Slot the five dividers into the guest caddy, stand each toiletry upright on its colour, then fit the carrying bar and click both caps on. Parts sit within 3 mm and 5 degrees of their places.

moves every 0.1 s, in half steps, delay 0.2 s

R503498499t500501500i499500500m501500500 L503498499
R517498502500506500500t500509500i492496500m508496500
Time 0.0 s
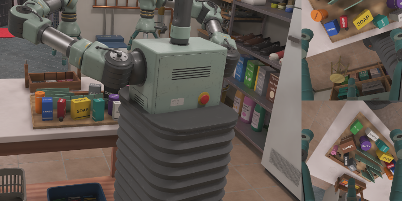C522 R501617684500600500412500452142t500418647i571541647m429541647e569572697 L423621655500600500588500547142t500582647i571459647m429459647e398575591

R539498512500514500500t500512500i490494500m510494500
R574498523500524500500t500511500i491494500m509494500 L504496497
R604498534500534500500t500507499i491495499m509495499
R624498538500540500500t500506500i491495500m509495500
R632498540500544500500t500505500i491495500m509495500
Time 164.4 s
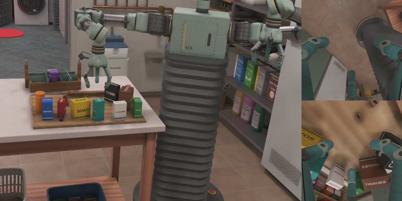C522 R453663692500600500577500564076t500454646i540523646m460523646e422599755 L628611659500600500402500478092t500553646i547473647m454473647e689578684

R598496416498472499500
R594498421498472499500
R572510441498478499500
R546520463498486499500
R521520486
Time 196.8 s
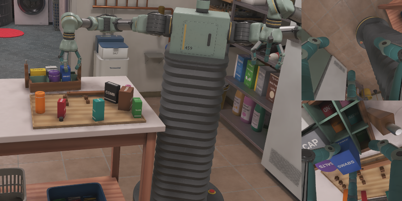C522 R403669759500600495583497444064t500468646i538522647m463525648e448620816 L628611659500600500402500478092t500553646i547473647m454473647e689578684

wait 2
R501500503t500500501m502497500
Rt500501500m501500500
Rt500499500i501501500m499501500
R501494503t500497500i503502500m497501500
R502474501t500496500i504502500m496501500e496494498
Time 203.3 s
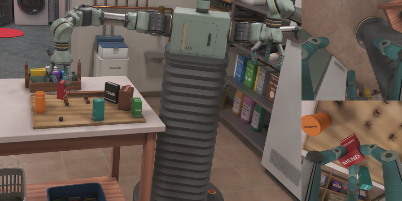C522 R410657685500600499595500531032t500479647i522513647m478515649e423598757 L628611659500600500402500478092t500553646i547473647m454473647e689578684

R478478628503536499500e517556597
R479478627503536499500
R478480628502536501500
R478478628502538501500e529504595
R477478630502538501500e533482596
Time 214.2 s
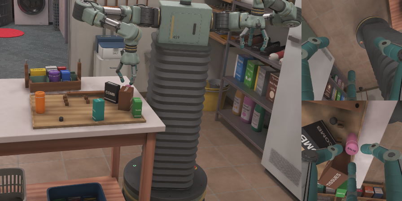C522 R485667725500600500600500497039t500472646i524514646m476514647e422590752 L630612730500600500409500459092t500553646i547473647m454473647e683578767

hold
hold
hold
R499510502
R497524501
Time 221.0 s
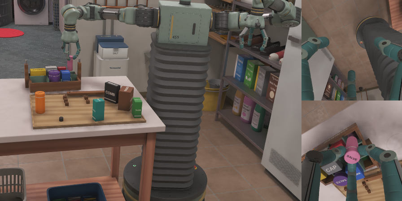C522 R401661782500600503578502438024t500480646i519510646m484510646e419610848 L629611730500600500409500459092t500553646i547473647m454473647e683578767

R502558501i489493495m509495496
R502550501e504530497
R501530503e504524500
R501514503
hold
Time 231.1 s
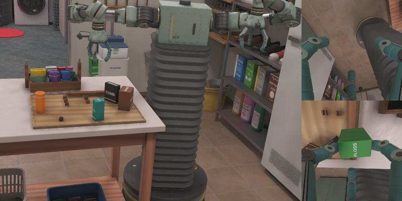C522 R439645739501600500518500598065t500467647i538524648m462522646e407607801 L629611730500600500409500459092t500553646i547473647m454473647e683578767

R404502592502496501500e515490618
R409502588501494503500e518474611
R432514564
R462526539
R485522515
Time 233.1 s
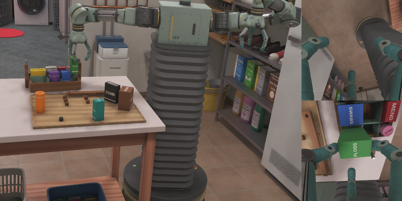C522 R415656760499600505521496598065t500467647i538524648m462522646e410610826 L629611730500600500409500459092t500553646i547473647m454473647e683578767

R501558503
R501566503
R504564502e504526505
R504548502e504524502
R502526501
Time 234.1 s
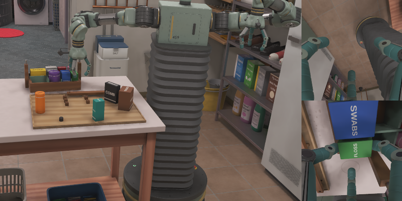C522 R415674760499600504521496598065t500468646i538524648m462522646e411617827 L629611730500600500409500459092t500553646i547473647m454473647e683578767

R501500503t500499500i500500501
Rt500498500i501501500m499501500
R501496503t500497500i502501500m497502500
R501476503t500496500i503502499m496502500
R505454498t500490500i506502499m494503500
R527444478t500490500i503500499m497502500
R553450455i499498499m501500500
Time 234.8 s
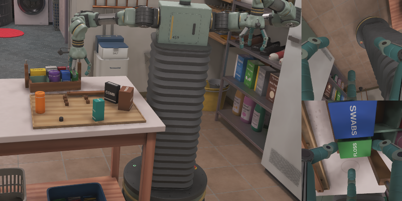C522 R415671760499600504521496598075t500461646i542527648m458524646e411616827 L629611730500600500409500459092t500553646i547473647m454473647e683578767

R577464434498498499500i497497499
R590478423e482484398
R596486417498498499500t500499500
R596488417498498499500
R595488419
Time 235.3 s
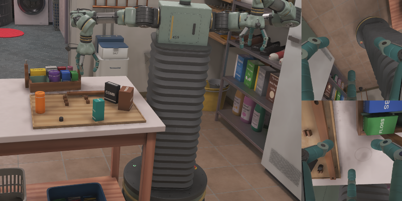C522 R431664746499600504520497598078t500454646i541524646m459524646e407611809 L629611730500600500409500459092t500553646i547473647m454473647e683578767

R596488420496498498500
R596488420
R597488418496498498500
R596488417
R596488417496498498500
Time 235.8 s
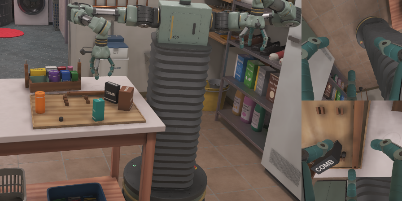C522 R452662727499600502518498598078t500454646i541524646m459524646e409596780 L629611730500600500409500459092t500553646i547473647m454473647e683578767

R596488417
R595488419496498498500
R595488419
R589492425496498498500
R568506443
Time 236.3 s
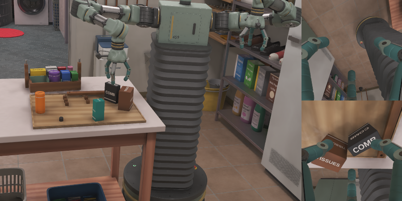C522 R473660708499600501517499599078t500453646i541524646m459524646e422586753 L629611730500600500409500459092t500553646i547473647m454473647e683578767

R543518466
R518518487
hold
hold
hold
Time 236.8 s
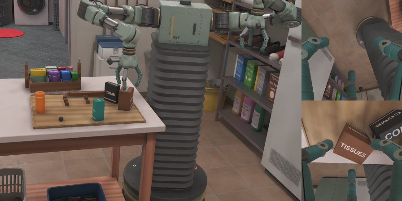C522 R483663700500600500517500599078t500453646i541524646m459524646e430587743 L630611730500600500409500459092t500553646i547473647m454473647e683578767

R499498502
R499500502
R499510502
R499520502
R498528504
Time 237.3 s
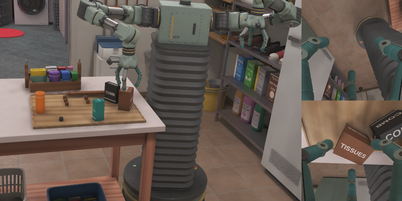C522 R483663700500600500516500599078t500453646i541524646m459524646e430587743 L630611730500600500409500459092t500553646i547473647m454473647e683578767

R499528502
R499520502
hold
hold
hold
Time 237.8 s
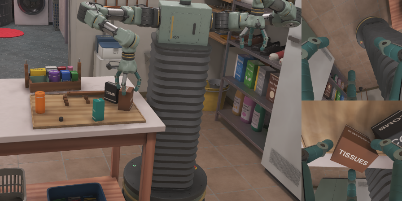C522 R483669699500600500517500599078t500453646i541524646m459524646e430590742 L630611730500600500409500459092t500553646i547473647m454473647e683578767

Rt500509500i494496500m506497500
Ri495497500m505497500
Ri495497500m505497500
Rt500503500i495497500m505497500
Ri495497500m505497500
Ri495497500
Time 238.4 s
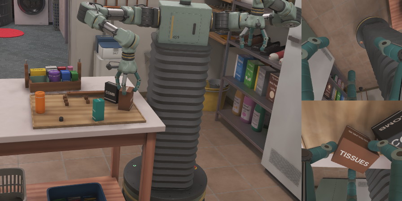C522 R483669699500600500517500599065t500462647i536521646m464521646e430590742 L630611730500600500409500459092t500553646i547473647m454473647e683578767

Rm504497501
Rt500502500
Rt500503499i495498500m505498500
Rt500504499
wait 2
R501474503
R501446503
R501414503
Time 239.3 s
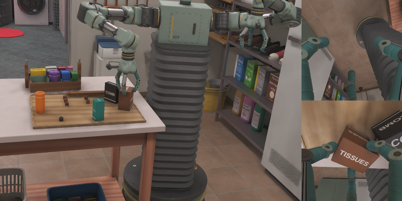C522 R483668700500600500517500599062t500462647i534519648m465520648e430590742 L630611730500600500409500459092t500553646i547473647m454473647e683578767

R498398504
R493388505
R484388510500504500500
R456402520500512500500
R427422532502520501500
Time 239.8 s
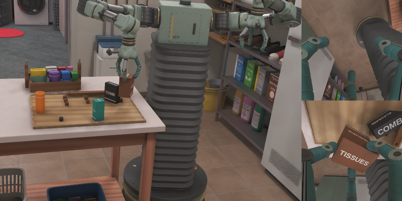C522 R482647700500600499517501599062t500462647i534519648m465520648e429580746 L630611730500600500409500459092t500553646i547473647m454473647e683578767

R396454543502526501500
R380480548500530500500
R374498551500532500500
R372502550500532500500
R374504551502532501500
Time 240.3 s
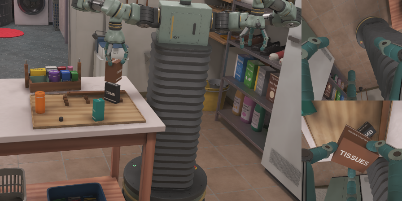C522 R460637708501600499536500593062t500462647i534519648m465520648e417581765 L629611730500600500409500459092t500553646i547473647m454473647e683578767

R375504549502532501500
R376502550501532503500
R375502549501532503500
R374502551501534503500
R374502551500534500500
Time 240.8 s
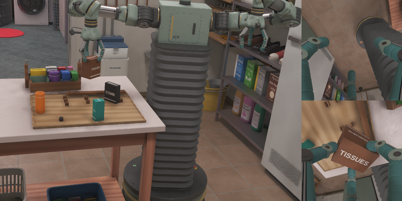C522 R432638719501600500558500582062t500462647i534519648m465520648e408594784 L629611730500600500409500459092t500553646i547473647m454473647e683578767

R374502551499534502500
R374502551501532503500
R372502550501532503500
R372500550501532503500
R372500550501532503500e497494523
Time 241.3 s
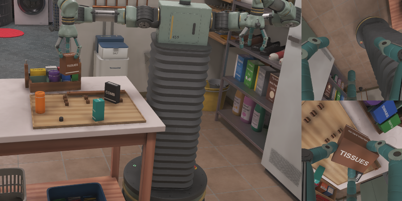C522 R403640729501600500577499564062t500462647i534519648m465520648e407604796 L629611730500600500409500459092t500553646i547473647m454473647e683578767

R374500551501532503500e498482517 Le498498499
R374500551501532503500e497476505
R383502547501532503500e497482494
R413512533501524503500e500488491
R447524519501514503500
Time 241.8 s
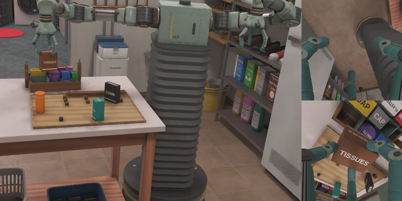C522 R375641740501600500590499543062t500462647i534519648m465520648e406602800 L629611730500600500409500459092t500553646i547473647m454473647e683578767

R478522507
hold
R502498501499500502500
hold
hold
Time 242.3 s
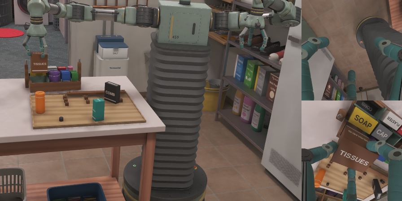C522 R368645742500600500593500538062t500462647i534519648m465520648e406602800 L629611730500600500409500459092t500553646i547473647m454473647e683578767

hold
hold
R504496502
R505494503
hold
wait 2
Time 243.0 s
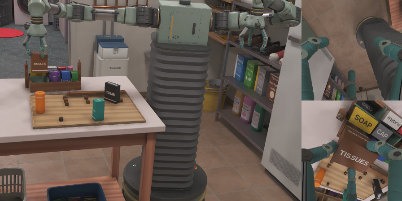C522 R368645742500600500593500537062t500462647i534519648m465520648e406602800 L629611730500600500409500459092t500553646i547473647m454473647e683578767

R501510503501500498500
R499526502500502496500
R499542502
R501546503
R503544504
R503542504
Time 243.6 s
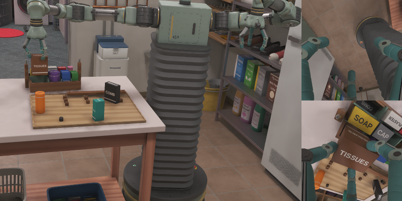C522 R368650742502600500593498537062t500462647i534519648m465520648e406602800 L629611730500600500409500459092t500553646i547473647m454473647e683578767

R503548504500500500500
R501556503
R501558503
R502550501
R504532502
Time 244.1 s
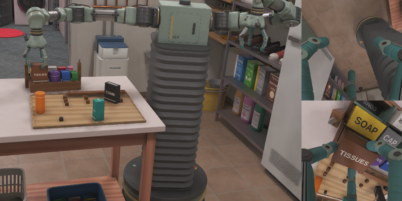C522 R368662743502600501593498537062t500462647i534519648m465520648e406604801 L629611730500600500409500459092t500553646i547473647m454473647e683578767

hold
hold
Rt500501500i497499500
Ri497500500
Rt500501500m503498499
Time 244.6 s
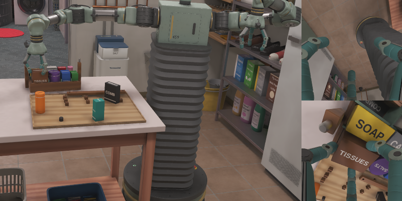C522 R368668743502600501593498537062t500462647i534519647m465520648e406604800 L630611730500600500409500459092t500553646i547473647m454473647e683578767

Rt500501500i499500500m501500500
R501498503t500500499i501500500m499501500
Rt500498500i502501500m498501500
R501496503t500497500i503502500m497502500
R504476502t500496500i504503500m496502500
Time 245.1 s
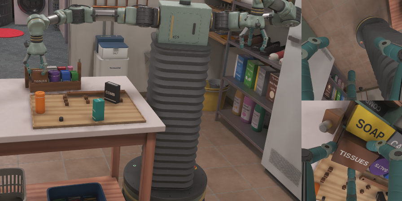C522 R368668742502600501593498537064t500461646i535519647m464520648e406604800 L629611730500600500409500459092t500553646i547473647m454473647e683578767

R512456495t500496500i505503500m497502499
R538446470498498499500i502502500m499501499
R565454446500496500500i500501500
R586470423500494500500m501500500
R595486414500494500500m501500500
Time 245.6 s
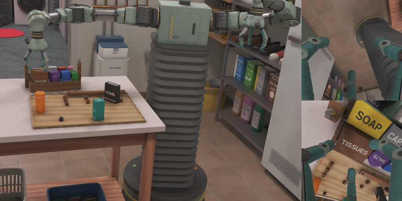C522 R373661738502600500593498538073t500456647i539522647m461522647e406603799 L629611731500600500409500459092t500553646i547473647m454473647e683578767

R597494411500494500500
R598498413500494500500
R598496413500494500500
R598496413499494502500
R598496413
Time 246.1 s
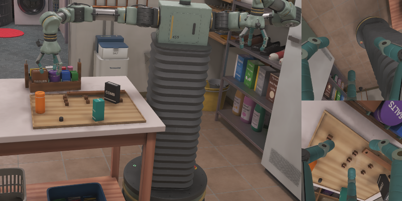C522 R394660718502600501591498542073t500456647i539522647m462522647e408600787 L629611730500600500409500459092t500553646i547473647m454473647e683578767

R598496412497494501500e525478414
R598496412498494499500e531478408
R598496412498494499500e536478406
R598496413500494500500e543484401
R598496413e549488402
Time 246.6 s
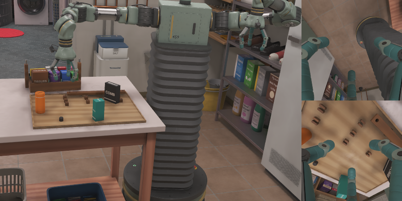C522 R416660698501600501589499546073t500456647i539522647m462522647e413595768 L629611730500600500409500459092t500553646i547473647m454473647e683578767

R596496413499494502500e556490403
R596498413497494501500e562490404
R598496413497494501500e569494403
R598496413500494500500
R598496413500494500500
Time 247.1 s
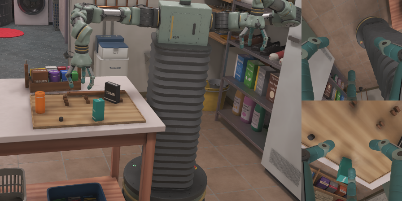C522 R437660678500600500587499550073t500456647i539522647m462522647e425593748 L629611730500600500409500459092t500553646i547473647m454473647e683578767

R590500419
R571510438497496501500
R544522464
R519518485
hold
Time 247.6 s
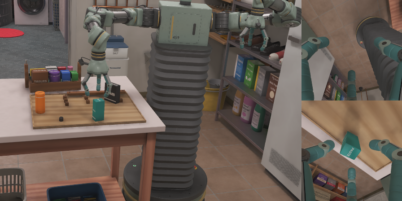C522 R455662662500600500585500553073t500456647i539522647m462522647e441594731 L630612730500600500409500459092t500553646i547473647m454473647e683578768

R499500502
hold
hold
hold
hold
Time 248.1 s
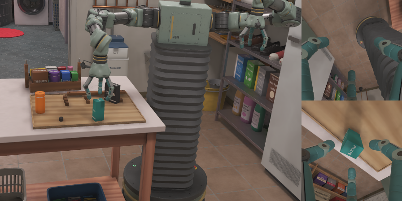C522 R455663661500600500585500553073t500456647i539522647m462522647e442595730 L629611730500600500409500459092t500553646i547473647m454473647e683578768

hold
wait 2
R498508504t500508500i493496500m508496500
R498522504t500502499i497498499m503498499
R500530504t500507499i491495498m509495498
R500530504t500505500i496498500m505497500
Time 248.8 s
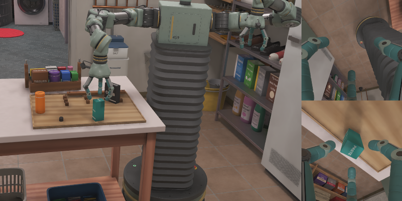C522 R455665661500600500585500553063t500460646i535520647m466520647e442596730 L630611730500600500409500459092t500553646i547473647m454473647e683578768

R501518503t500504501i497498501
Rt500500501i500500501m500500501
Rt500505499i493496498m507496498
Rt500502500i498499500m501500500
Rt500505499i495497499m505497499
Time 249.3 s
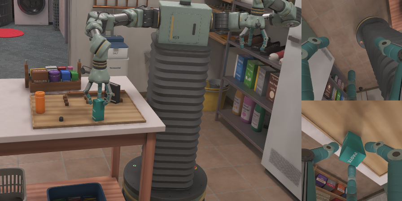C522 R455669661500600500585500553052t500465647i530517646m472517646e442598730 L629611730500600500409500459092t500553646i547473647m454473647e683578768

Rt500506501i497498501m503498501
hold
Rt500505500i497498501m503498501
Ri497498501m503498501
Rt500504499i497498501m503498501
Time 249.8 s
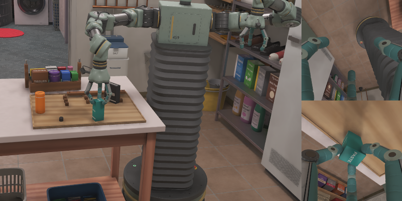C522 R455669661500600500585500553038t500473647i524514647m477514647e442598730 L630611730500600500409500459092t500553646i547473647m454473647e683578768

Rt500506499i496499501m503498501
Rt500508499m504498501
Ri495498500m505497500
Rt500507498m505497499
Rt500505497i495496499
Rt500503497
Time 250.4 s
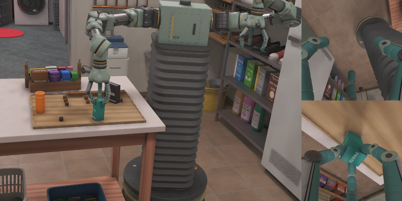C522 R455669661500600500585500553036t500477647i524515649m477514650e442598730 L630611730500600500409500459092t500553646i547473647m454473647e683578768

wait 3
R493482512500496500500
R483466527500490500500
R462456555500480500500
R446460582500470500500
R431464601500462500500
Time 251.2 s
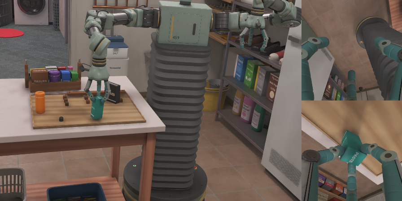C522 R453665665500600500582500557036t500476646i524514649m477513649e438595734 L630611730500600500409500459092t500553646i547473647m454473647e683578768

R429468609500460500500
R429468609500458500500
R433468610500458500500
R436468609500458500500
R437468611500458500500
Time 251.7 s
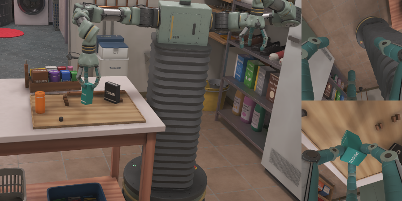C522 R437658688500600500561500579036t500476646i524514649m477513649e419592756 L629611731500600500409500459092t500553646i547473647m454473647e683578768

R439468612502458501500
R442466614502458501500
R446468616502458501500
R447468617500458500500
R451468619500458500500
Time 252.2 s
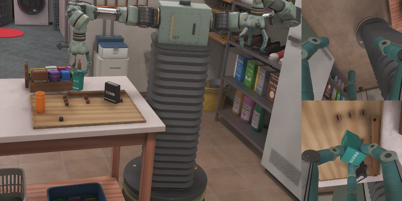C522 R423652712500600500533500595036t500476646i524514649m477513649e409596782 L629611730500600500409500459092t500553646i547473647m454473647e683578767

R456468619502458501500
R461468622502458501500
R467468623502458501500
R471468625502460501500e507506607
R474468627502460501500e513482617
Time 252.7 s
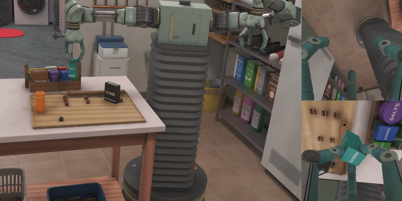C522 R413645739500600499501501600036t500476646i524514649m477513649e407607806 L629611730500600500409500459092t500553646i547473647m454473647e683578767

R476466627502458501500e520462621
R478468624502458501500e526458618
R480486611502464501500e531474604
R484508591500470500500
R491530556500482500500
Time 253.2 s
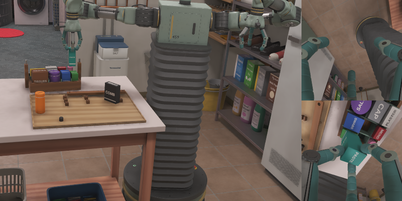C522 R407640766500600500471500596036t500476646i524514649m477513649e411601833 L629611730500600500409500459092t500553646i547473647m454473647e683578767

R495538527
R499530506
hold
R502502501500500500500
hold
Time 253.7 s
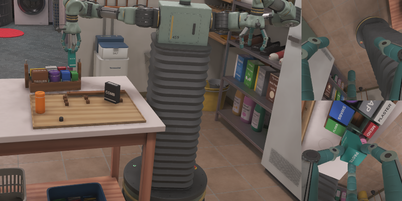C522 R405646773500600500463500593036t500476646i524514649m477513649e414604841 L629611730500600500409500459092t500553646i547473647m454473647e683578767

hold
hold
R502498501504500502500
R503502499507500504500
R505504498511500506500
R505504498511500506500
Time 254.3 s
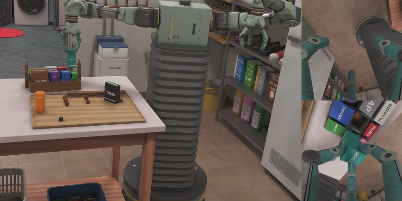C522 R405646773500600501463499593036t500476646i524514649m477513649e414603840 L629611730500600500409500459092t500553646i547473647m454473647e683578767

R505508498511500506500
R504514500509500505500
R504530500e497512489
R502542501e499524497
R502544501e500528496
